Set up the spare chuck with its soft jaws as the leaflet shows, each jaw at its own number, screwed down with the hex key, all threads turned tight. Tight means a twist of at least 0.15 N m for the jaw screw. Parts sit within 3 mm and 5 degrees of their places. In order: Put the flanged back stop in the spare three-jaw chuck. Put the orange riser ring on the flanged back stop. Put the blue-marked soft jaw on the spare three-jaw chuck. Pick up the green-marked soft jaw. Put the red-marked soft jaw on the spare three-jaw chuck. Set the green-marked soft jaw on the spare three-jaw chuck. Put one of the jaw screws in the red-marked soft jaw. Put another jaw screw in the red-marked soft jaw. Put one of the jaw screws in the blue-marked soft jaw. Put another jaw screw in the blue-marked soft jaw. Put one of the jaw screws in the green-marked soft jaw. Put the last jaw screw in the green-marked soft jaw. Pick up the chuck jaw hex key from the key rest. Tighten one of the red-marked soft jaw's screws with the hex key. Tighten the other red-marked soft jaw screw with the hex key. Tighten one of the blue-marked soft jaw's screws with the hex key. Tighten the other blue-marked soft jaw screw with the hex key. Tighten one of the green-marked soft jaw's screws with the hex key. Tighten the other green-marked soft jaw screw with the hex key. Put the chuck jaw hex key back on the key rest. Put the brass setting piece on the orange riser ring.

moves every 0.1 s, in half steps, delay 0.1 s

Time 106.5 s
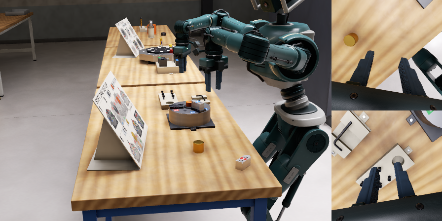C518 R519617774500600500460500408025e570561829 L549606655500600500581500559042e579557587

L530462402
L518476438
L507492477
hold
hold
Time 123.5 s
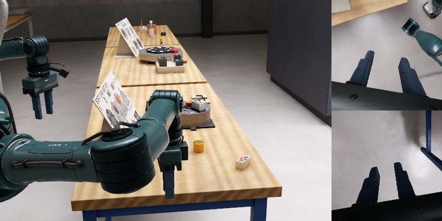C518 R501617477500600500487500599025e486561403 L404601573500600500461500408042e339560606

B498509494
B498508495
B498507495
B498506496
B499505497
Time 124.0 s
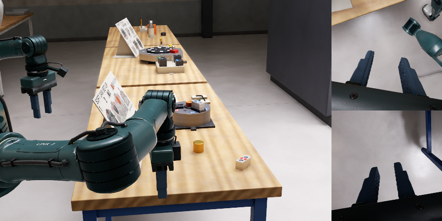C518 R498617477500600500489500599025e481561403 L402601574500600500459500409042e338560609

B500503498
B500502498
hold
hold
B500503498
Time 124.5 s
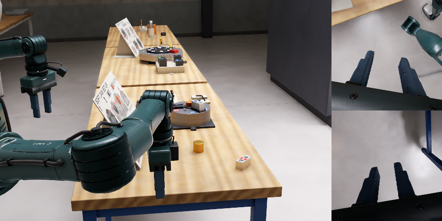C518 R497617477500600500489500599025e479561404 L402601575500600500459500409042e338560610

B501507495
B501511492
B502514490
B502517488
B503519486
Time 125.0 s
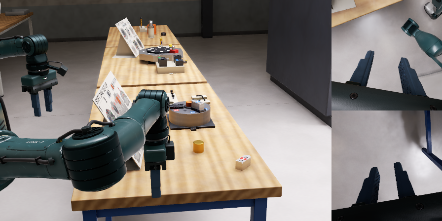C518 R493617479500600500493500600025e474561406 L402601580499600500455500411042e339560617

B503522484
B504524481
B504527480
B505529478
B505531477
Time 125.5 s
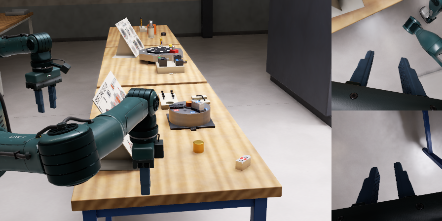C518 R487617482500600500500500600025e462561411 L403601589499600500449500414042e343560631

B505533475
B505535474
B506536473
B506537473
B506538472
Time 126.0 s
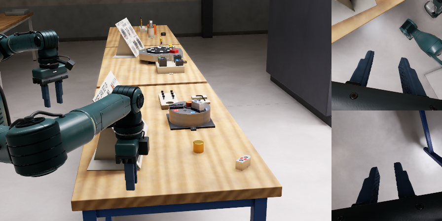C518 R477617489500600500511500599025e446561420 L406601605499600500440500420042e349560651

B506538471
B506538471
B506539471
B506539471
B506538472
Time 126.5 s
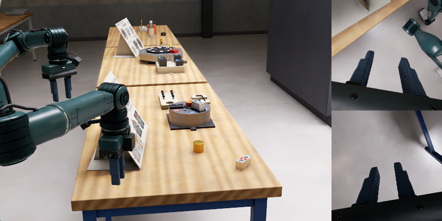C518 R469617495500600500521500598025e430561431 L409601618499600500432500426042e359560672

B506537473
B506536473
B506535474
B505533475
B505531476
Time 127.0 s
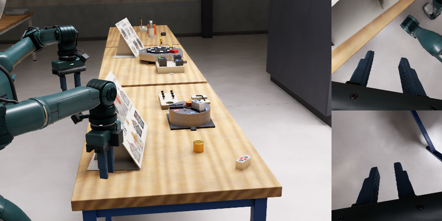C518 R462617503500600500530500595025e416561443 L415601632499600500425500433042e370560690

B505529478
B504527480
B503525482
B503522483
B503520485
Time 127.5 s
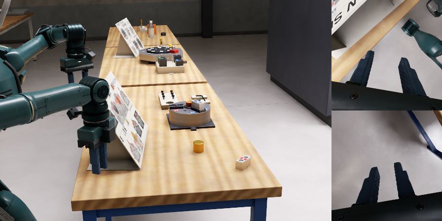C518 R457617509500600500538500593025e406561453 L419601641500600500421500439042e379560702

B503517487
B502514490
B501510493
B501507495
B501504497
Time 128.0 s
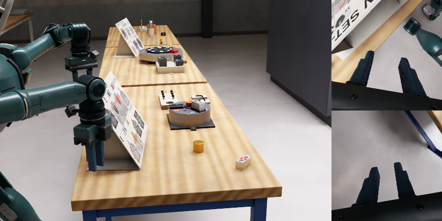C518 R454617513500600500541500591025e402561458 L422601645500600500418500442042e384560708

hold
hold
hold
L501466511500500500540
L504436528500502500540
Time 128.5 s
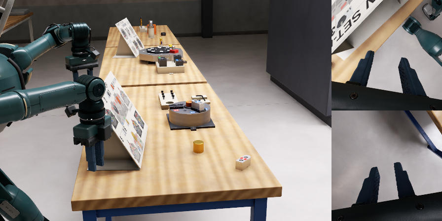C518 R455617513500600500541500591025e402561458 L422596647500600500418500442052e384559708

L510448566500506500538
L515476603500510500500
L515494622500512500500
L517498627501514499500
L516500625503514500500
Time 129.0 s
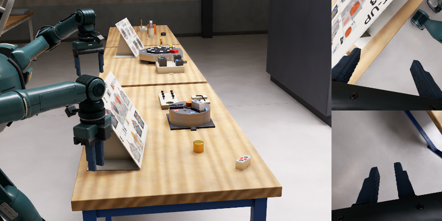C518 R454617513500600500541500591025e402561458 L426591673500600499413499450085e371565714

L516502625503512500500
L517504624503512500500
L518506625503514500500
L517512624501514499500e485506502
L515522622501514499500e490504502
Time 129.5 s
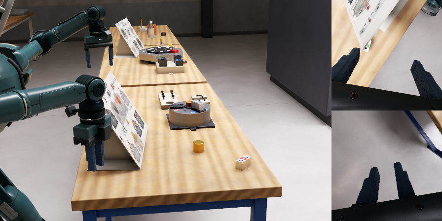C518 R454617513500600500541500591025e402561458 L430592706500600498408499462085e363570716

L515536617503516500500e494504500
L515550606503514500500
L512558587503508500500
L509568568503504500500
L506580546
